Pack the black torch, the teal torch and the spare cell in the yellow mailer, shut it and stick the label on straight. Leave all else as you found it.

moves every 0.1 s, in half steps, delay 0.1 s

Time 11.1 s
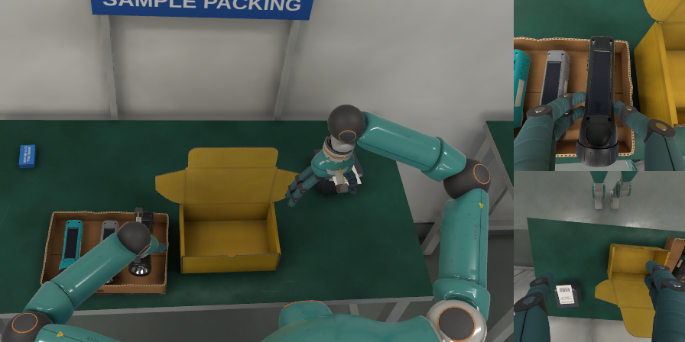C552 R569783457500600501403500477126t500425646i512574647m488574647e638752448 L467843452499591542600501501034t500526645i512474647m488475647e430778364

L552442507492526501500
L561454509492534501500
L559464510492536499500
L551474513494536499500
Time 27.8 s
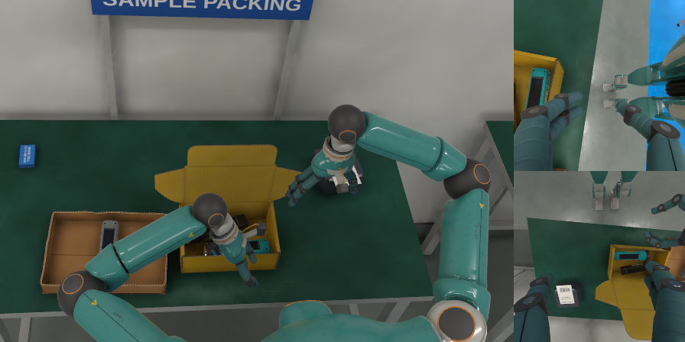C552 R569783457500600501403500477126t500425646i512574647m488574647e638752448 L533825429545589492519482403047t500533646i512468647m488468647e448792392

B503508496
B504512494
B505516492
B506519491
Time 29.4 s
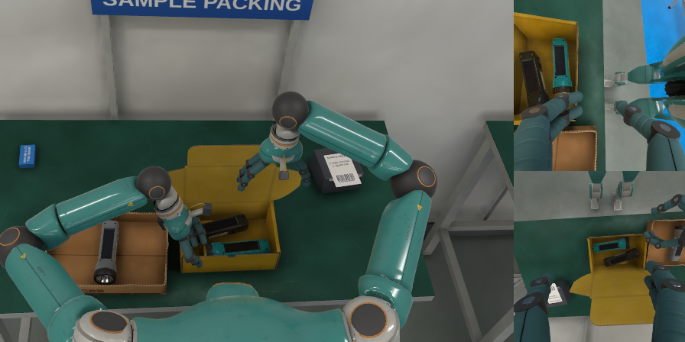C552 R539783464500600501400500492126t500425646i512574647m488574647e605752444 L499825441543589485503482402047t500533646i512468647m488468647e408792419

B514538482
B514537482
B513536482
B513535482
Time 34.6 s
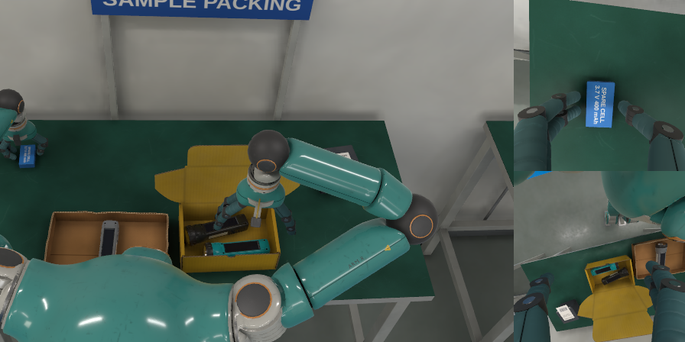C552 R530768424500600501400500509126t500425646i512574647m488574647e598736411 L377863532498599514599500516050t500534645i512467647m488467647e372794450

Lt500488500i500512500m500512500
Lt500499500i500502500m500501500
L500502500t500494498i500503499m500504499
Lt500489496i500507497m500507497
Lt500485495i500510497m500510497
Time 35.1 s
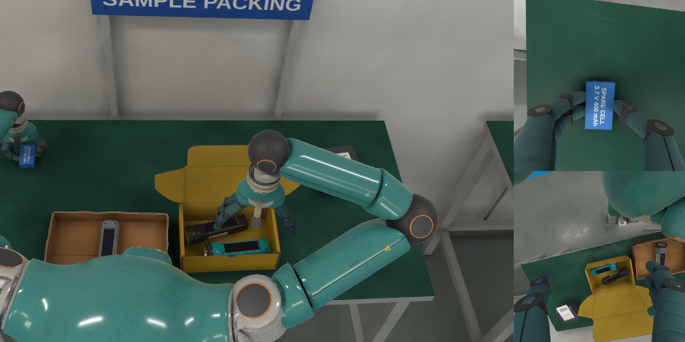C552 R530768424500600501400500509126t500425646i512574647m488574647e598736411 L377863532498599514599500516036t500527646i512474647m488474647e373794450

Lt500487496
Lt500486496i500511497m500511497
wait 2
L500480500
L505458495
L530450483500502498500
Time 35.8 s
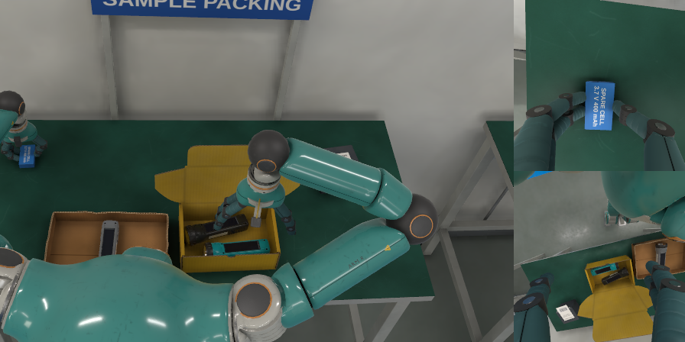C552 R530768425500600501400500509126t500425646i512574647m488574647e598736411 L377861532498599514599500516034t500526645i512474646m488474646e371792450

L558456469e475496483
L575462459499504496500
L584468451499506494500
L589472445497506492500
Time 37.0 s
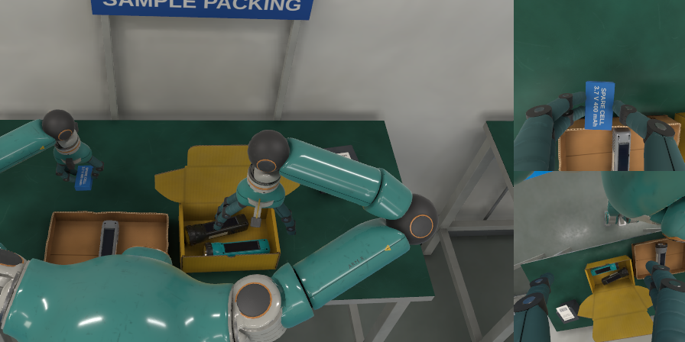C552 R530768424500600501400500509126t500425646i512574647m488574647e598735410 L428841497512598515599487502034t500526645i512474646m488474646e364794444

L583486433499506494500e528522514
L585486435499508496500
L586486439499506496500
L589488443500506498500
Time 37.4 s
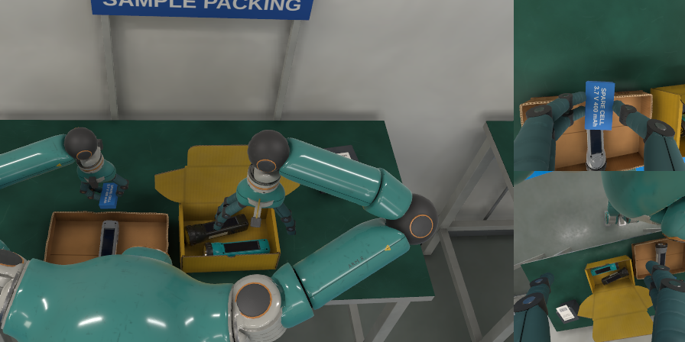C552 R530768424500600501400500509126t500425646i512574647m488574647e598735411 L447838483517598514599483497034t500526645i512474646m488474646e372798448

L591490444
L594488450498504500500
L597488456498506502500
L599490461499506504500e601488538
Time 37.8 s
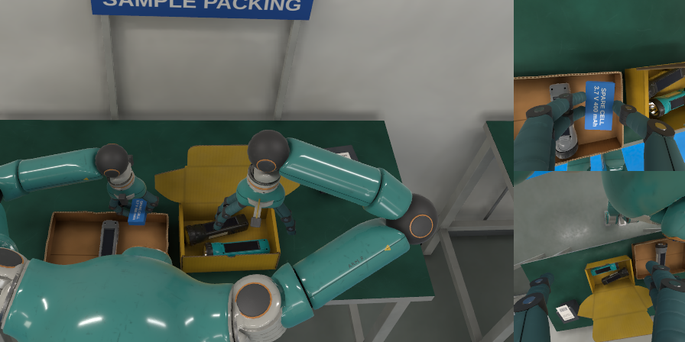C552 R530768424500600501400500509126t500425646i512574647m488574647e598735411 L468836471517598513598483494034t500526645i512474646m488474646e390800456

L602492467499504506500e604472537
L604494479499504506500
L607494486501506506500
L607496497501506508500
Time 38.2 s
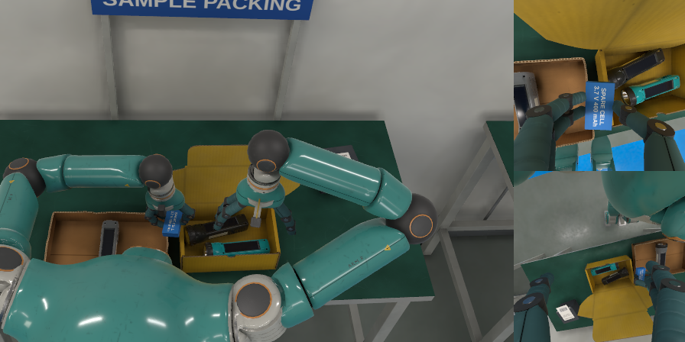C552 R530768424500600501400500509126t500425646i512574647m488574647e598736411 L491834466513598511599488490034t500526645i512474646m488474646e415794462

L602498507501504510500
L597502516503504510500
L591504525503506510500
L579504527503506508500
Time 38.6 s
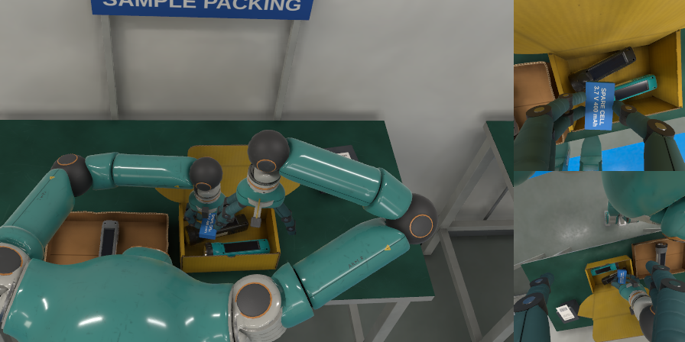C552 R530768424500600501400500509126t500425646i512574647m488574647e598736411 L513834468506599512599496486034t500526645i512474646m488474646e439787460

L564502523503504506500
L535502515
L509500507502502500500
hold
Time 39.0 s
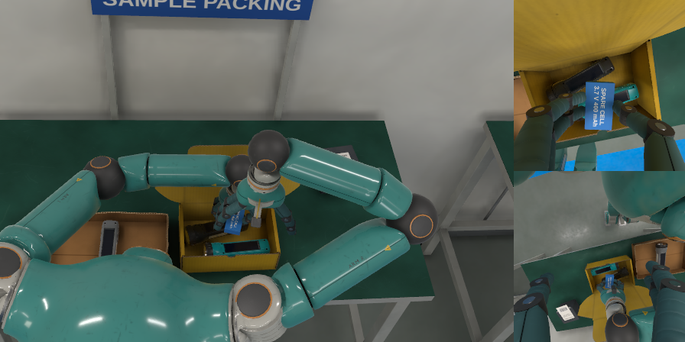C552 R530768424500600501400500509126t500425646i512574647m488574647e598736411 L524835472501599513599501484034t500526645i512474646m488474646e449784457

hold
L500500500
hold
L500516500
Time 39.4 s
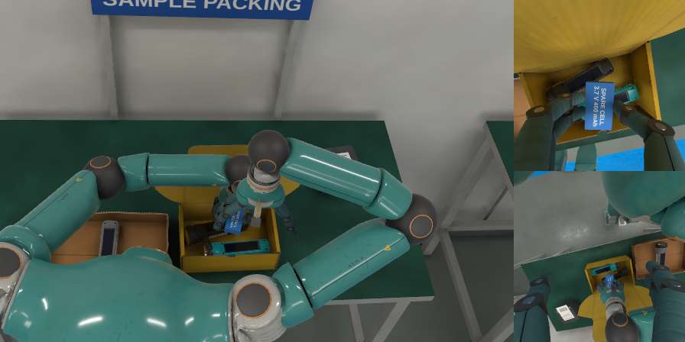C552 R530768424500600501400500509126t500425646i512574647m488574647e598736411 L524835472502599514599500483034t500526645i512474646m488474646e449784457

L498544502
L499562504
L499562504
L500552502e499532490
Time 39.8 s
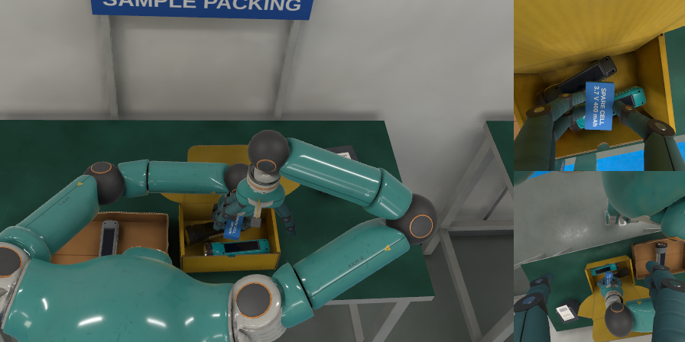C552 R530768424500600501400500509126t500425646i512574647m488574647e598736411 L523846473502599514599500483034t500526645i512474646m488474646e449789456

L500544500e501528490
L500532498t500493498i500505499m500506499
Lt500501500i500501500m500501500
Lt500502500i500498500m500498500
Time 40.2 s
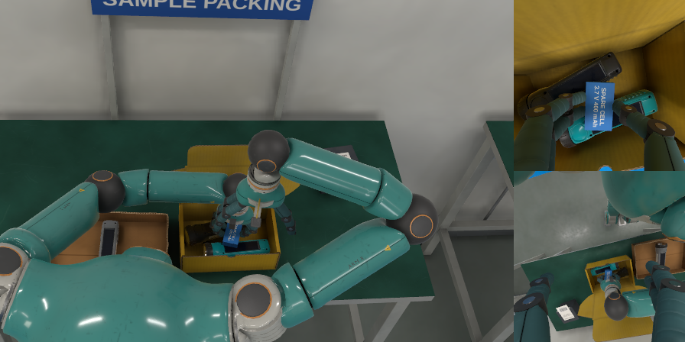C552 R530768424500600501400500509126t500425646i512574647m488574647e598735411 L523853473502599514599500483036t500527645i512474647m488474647e449793454

Lt500502500i500497500m500497500
Lt500503500i500496500m500496500
Lt500502500
Lt500502500
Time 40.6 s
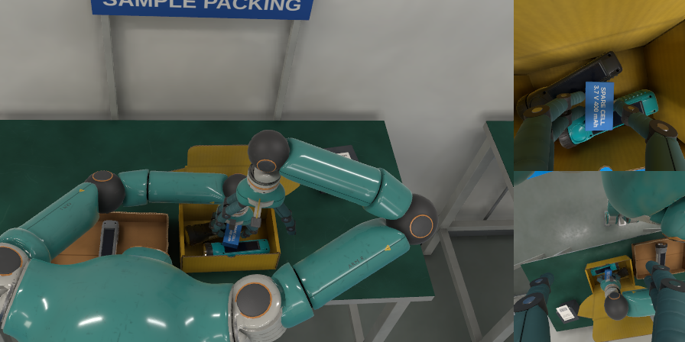C552 R530768424500600501400500509126t500425646i512574647m488574647e598736411 L523853472502599514599500483043t500531646i512470647m488470647e449793454

hold
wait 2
L500466500
L499430496
L499416482
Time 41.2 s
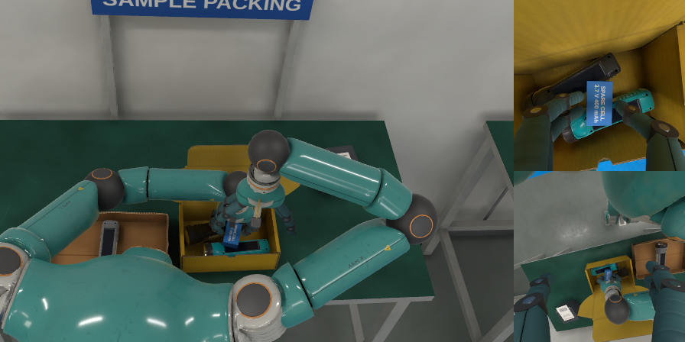C552 R530768424500600501400500509126t500425646i512574647m488574647e598735411 L523845472502599514599500484044t500531646i512470647m488470647e448790456

L497418464
L496418448
L495424440e501454508
L496454460e501462506
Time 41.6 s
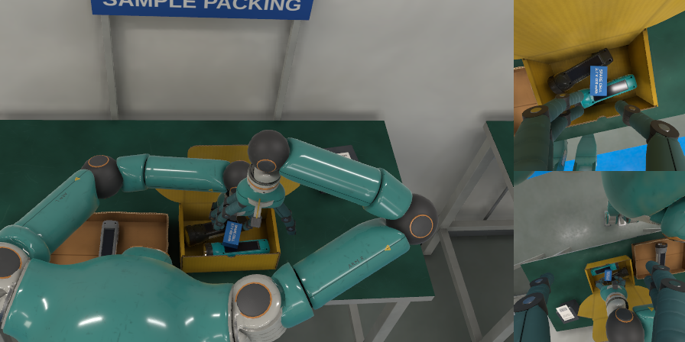C552 R530768424500600501400500509126t500425646i512574647m488574647e598736410 L523827462503599514599500483044t500531646i512470647m488470647e448781458

L498486486
hold
hold
hold
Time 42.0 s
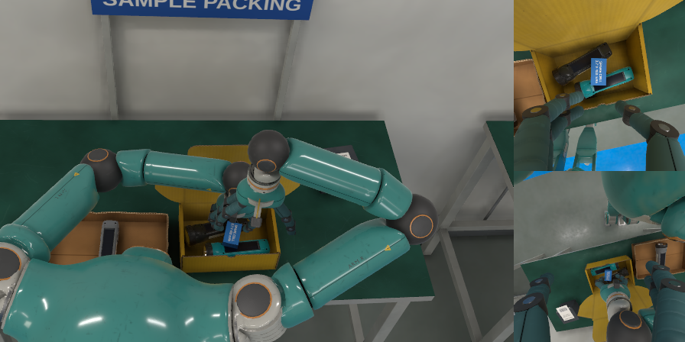C552 R530768425500600501400500509126t500425646i512574647m488574647e598735410 L522826460502599514599500484044t500531646i512470647m488470647e448779458

B499498501
B498494503
B497489505
B495484507
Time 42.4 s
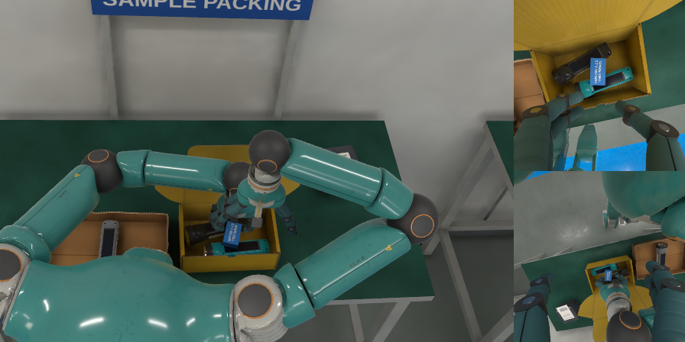C552 R531768424501600501400500508126t500425646i512574647m488574647e601735411 L524825460502599514599500484044t500531646i512470647m488470647e450779457

R504500499 B494479508
B493476510
B491473512
B490470513
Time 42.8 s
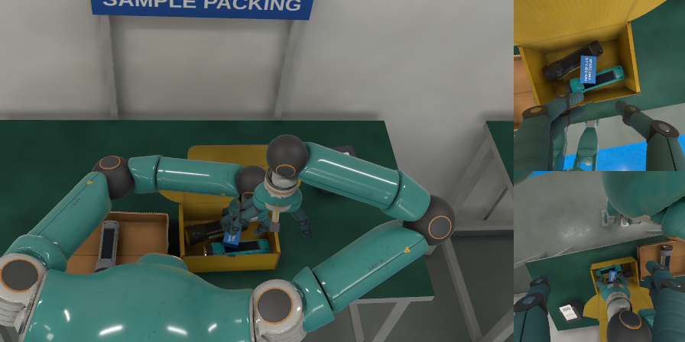C552 R540768422500600501400500505126t500425646i512574647m488574647e609735411 L531826457502599514599500487044t500531646i512470647m488470647e457779452

B490467514
B490465515
B489464516
B489463516
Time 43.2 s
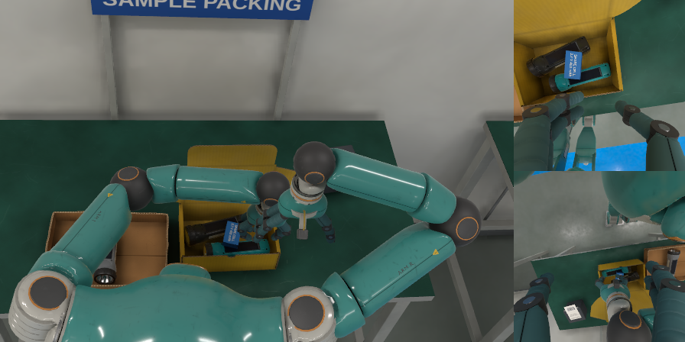C552 R553768419500600501400500500126t500425646i512574647m488574647e622735411 L542826454501599514600500492044t500531646i512470647m488470647e468779446

B489463516
B489464515
B489465515
B490466515
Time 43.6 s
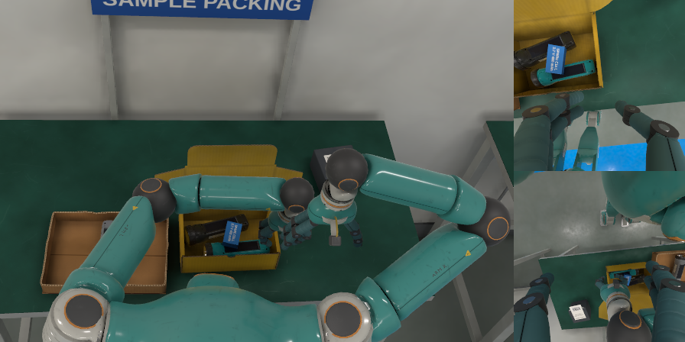C552 R566768417500600501400500496126t500425646i512574647m488574647e636735412 L554826451500599514600500497044t500531646i512470647m488470647e481779440

B491468514
B491471512
B492474511
B493478510
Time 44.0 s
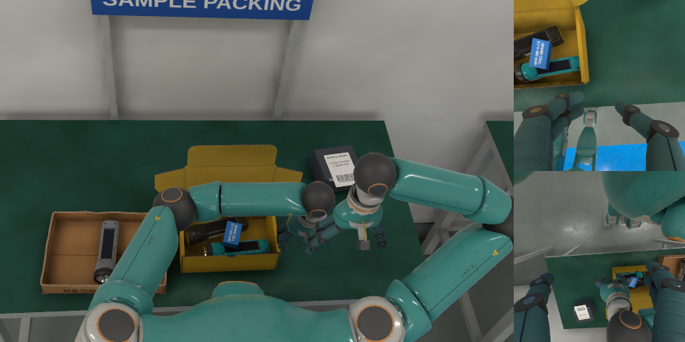C552 R577768416500600501400500492126t500425646i512574647m488574647e647735414 L564826450500599514600500501044t500531646i512470647m488470647e491779435

B494482508
B496486506
B498491504
B499496502
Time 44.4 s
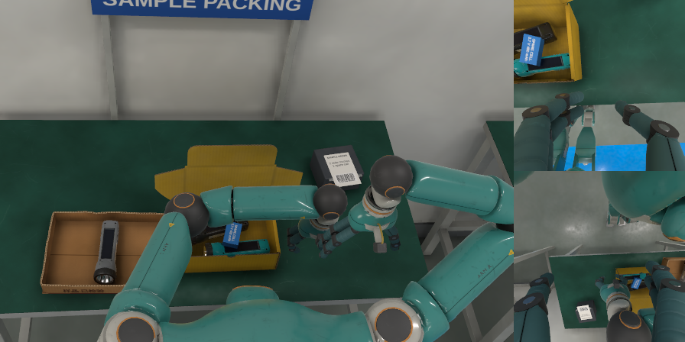C552 R583768416500600501401500490126t500425646i512574647m488574647e653735415 L569826449499599514600500503044t500531646i512470647m488470647e496779433

hold
hold
hold
hold
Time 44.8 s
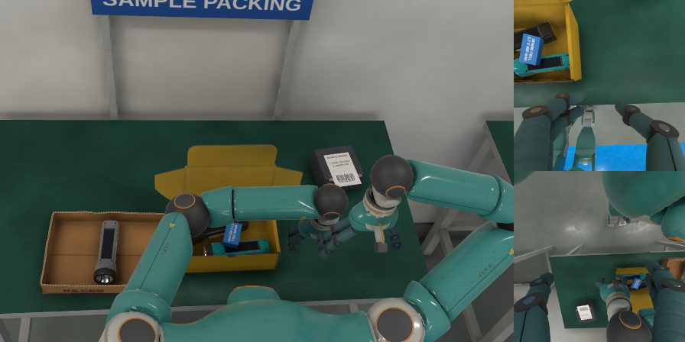C552 R582768416500600501401500490126t500425646i512574647m488574647e653735415 L568826449499599514600500503044t500531646i512470647m488470647e496779433

R504502500t500501500i500499500m500499500 L496498502500502500500t500499500i500501500m500501500
R516512499502504498500t500509500i500491500m500491500 L472490507498510498500t500495500i500505500m500505500
R528526497504506496500t500512500i500488500m500488500 L445480515494520496500
R540536496506508494500t500511500i500489500m500489500 L427472521494526494500t500495500i500505500m500505500
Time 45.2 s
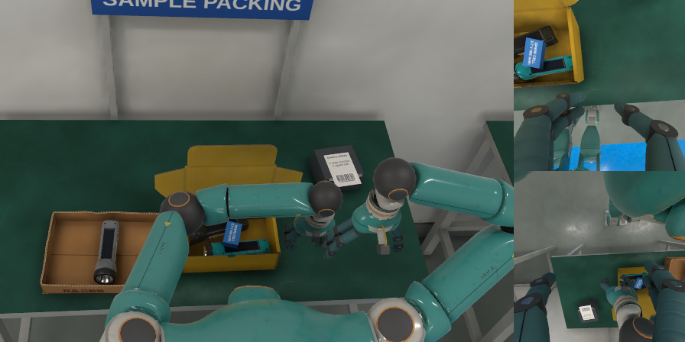C552 R586771415501600503400502492116t500433646i512566647m488566647e656737411 L562823451502599512600499495037t500528646i512473647m488473647e489779435

R546538496506510492500t500508499i500490499m500490499 L421470522494530492500t500498500i500502500m500501500
R536530500504508494500t500507500i500489500m500489500 L437478517496524494500t500494499i500505499m500504499
R524520503502506496500t500506500i500489500m500489500 L457486512498516496500t500497499i500502499m500502499
R520516503502506496500t500506500i500488500m500488500 L468490508498514498500t500493498i500506499m500506499
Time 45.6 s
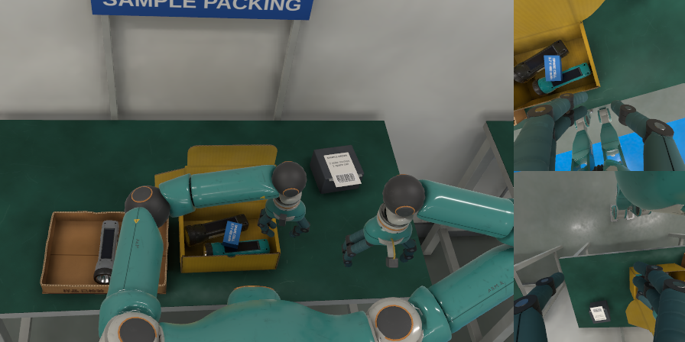C552 R594777415506600506400506498094t500442646i512553647m488553647e662739402 L549818454509599509597493477029t500523645i512477646m488477646e473778435

R518516503504504496500t500507500i500489500m500489500e511512488 L470492509498512498500t500501501i500500501m500500501
R518516505504504498500t500507500i500489500m500489500e508532504 L468492508500512496500t500502501i500499501
R523522515504508498500t500508500i500488500m500488500e512546509 L453488514502518494500
R533532530506512498500t500509500i500488500m500488500e516546493 L435484519502526494500
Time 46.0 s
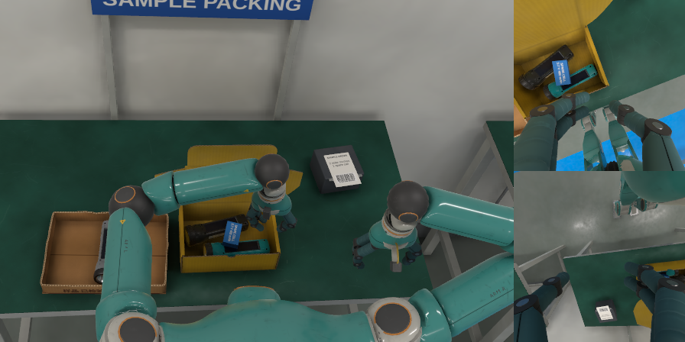C552 R599782417508599508400508503073t500450646i512540647m488540647e665745401 L541816456513599508594490466029t500523645i512478647m488477647e464779435

R534534544510516498500t500509500i500488500m500488500e520522467 L425480522506530492500
R533538558510520498500t500509500i500488500m500488500e516500459 L421484520508532492500
R527536573510522500500t500509500i500493500m500493500 L419486520508534492500
R520530587512524505500t500512500i500494500m500494500 L423480524510534492500
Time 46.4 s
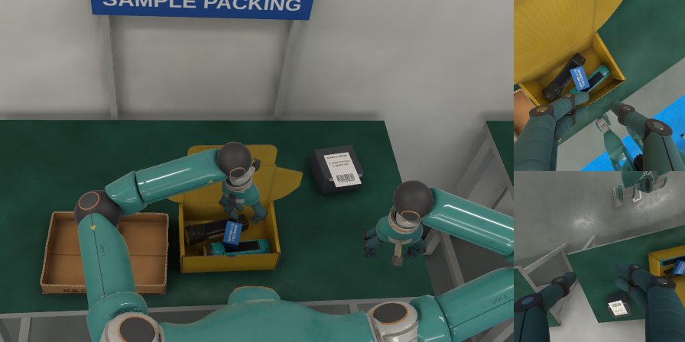C552 R606789430510599514402508518049t500461646i512527647m488527647e668748395 L524812461521597510582488444029t500524645i512477647m488477647e446779430

R509530601512526509500t500512500i500496500m500496500 L423486524512532495500
R501528608512528511500t500512500 L423486524514530495500
R491524614509530512500t500512497i500489497m500489497 L423486526514532497500
R480520615509532514500t500504500i500499500m500499500 L425486528516532499500
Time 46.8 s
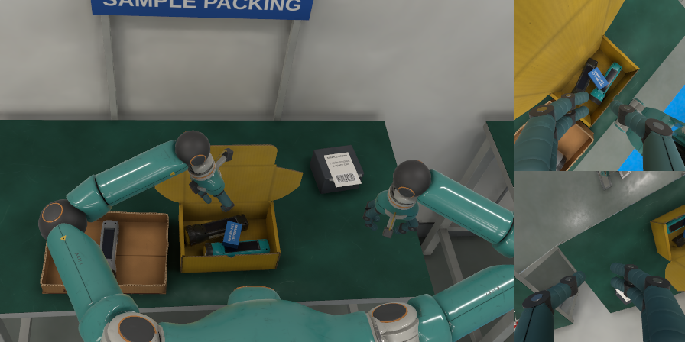C552 R607796453506598519408498539030t500475645i512522646m488522646e666758406 L506809467528595513565491425029t500524645i512477647m488477647e431778422

R469520611507534518500t500501500 L426488531518530499500
R457518606505536522500 L428490533518530499500
R443516601503540524500 L432492537518530501500
R432514593499544528500 L434496539520528503500
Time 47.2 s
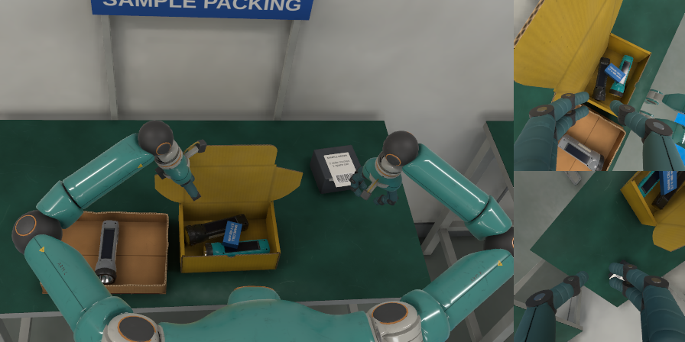C552 R598800476497598521423484562029t500476645i512522647m488522647e656769421 L491806474532593519546502411029t500524645i512477647m488477647e422778414

R420516580496548532500 L438500541522528505500
R409516566492550536500 L442502543522528505500
R402518547488554537500 L452504542520524507500
R396520533486556541500 L462508538518520507500
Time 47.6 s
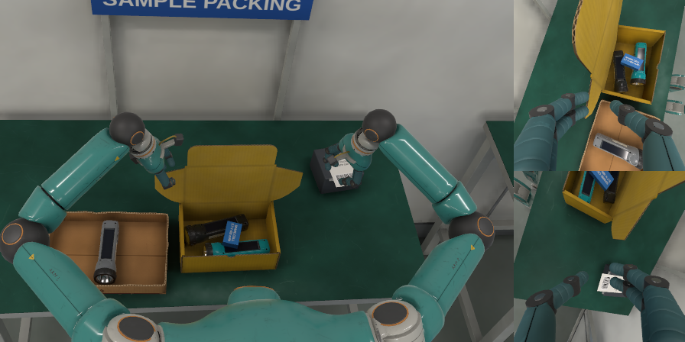C552 R579804491480596519458474587030t500476645i512522647m488522647e643776433 L478807483533590527527518405029t500524645i512477647m488477647e418778411

R406520530486554541500 L477508527514514505500
R428522533488548537500 L492504510506506502500
R459516524493532526500
R485506511497512512500
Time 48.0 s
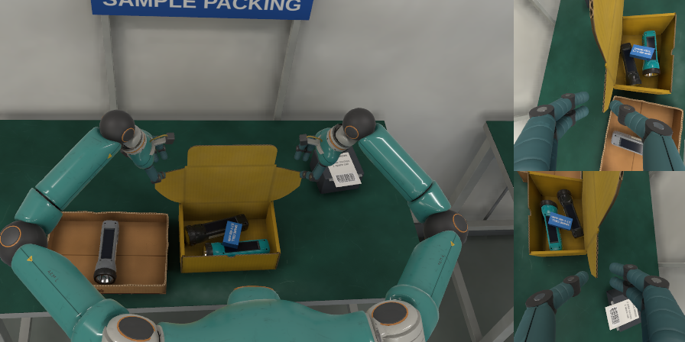C552 R563809497462590521497476597030t500476645i512522647m488522647e635784437 L475808487533590530521524405029t500524645i512477647m488477647e418779410

hold
L500500500
Rt500501500i500499500m500499500 Lt500499500i500501500m500502500
R496506498500502500500t500502499i500498499m500498499 L504508498t500498499i500502499m500502499
R488512493t500508498i500493498m500493498 L510520494t500492498i500507498m500507498
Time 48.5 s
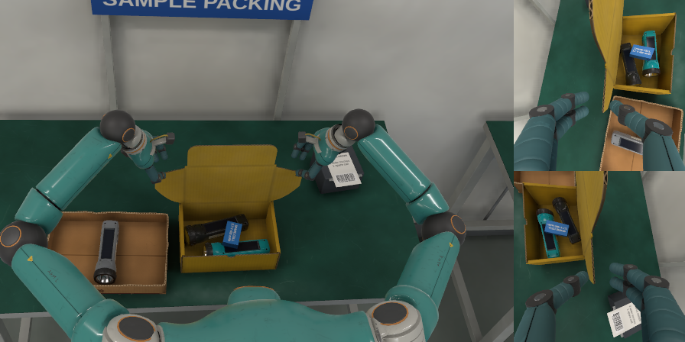C552 R562809498461589521499476597029t500476645i512522647m488522647e635785437 L475808487533590530521524405029t500523645i512477647m488478647e418779410

R484520491500502500500t500508500i500492500m500492500 L514530495t500492500i500508500m500505500
R486524493t500501500i500499500m500499500 L514532497m500506501
R488528497t500505498i500495499m500495499 L512530499t500497500i500502500m500503500
R488528497t500503501i500496501m500496501 L512528501t500498500i500502500m500503500
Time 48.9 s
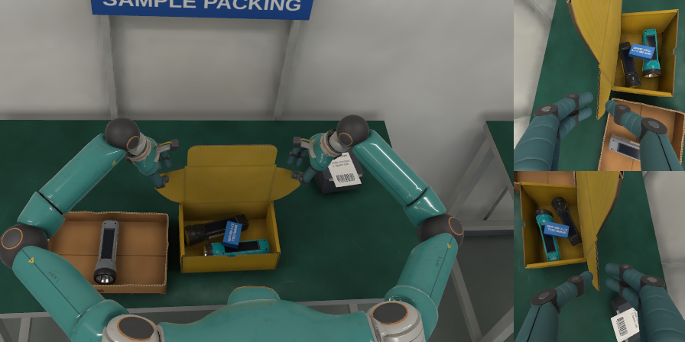C552 R559813496461589522500476597018t500482645i512517646m488517646e634788437 L478814486533590530521524405015t500516645i512484647m488483647e418782410

R492522498t500502501i500497501m500497501 L510522500t500496500i500505500m500505500
Rt500501502i500497501m500497501 Lt500497501i500504501
Rt500504501i500495500m500495500 L500502500t500496500i500504500m500505500
Ri500494500m500494500 Lt500496500i500505500m500505500
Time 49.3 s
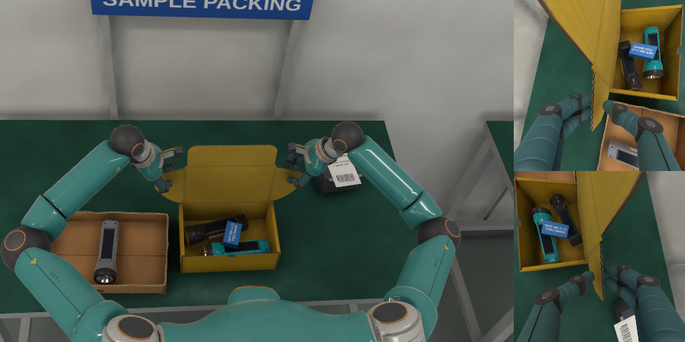C552 R558817496461590522500476597011t500485646i512513647m488513647e634789437 L480818486533590530521524405007t500513645i512488647m488488647e419784410

Rt500505500i500495500m500495500 Lt500495500i500506500m500505500
Rt500506500i500494500m500494500 Lm500505500
Rt500502499i500498499m500498499 Lt500498500i500501499m500505499
Rt500507497i500496498m500495498 Lt500495497i500506497m500505497
